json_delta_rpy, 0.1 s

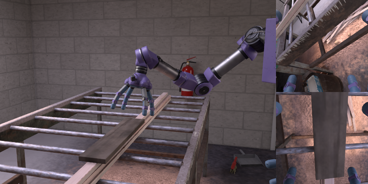R 655 -472 981, 28 8 -96, -2 -100 -9, 195, tips 0 -110 179, 110 0 179, 0 110 179, -110 0 179. L 649 333 902, 70 -59 -40, -65 -76 -2, 195, tips 0 110 179, 110 0 179, 0 -110 179, -110 0 179. Camera 1336 736 1323, -50 -85 -18, -86 51 -1

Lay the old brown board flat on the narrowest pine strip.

{"right": {"position": {"x": -2.9, "y": 1.3, "z": 2.9}}}
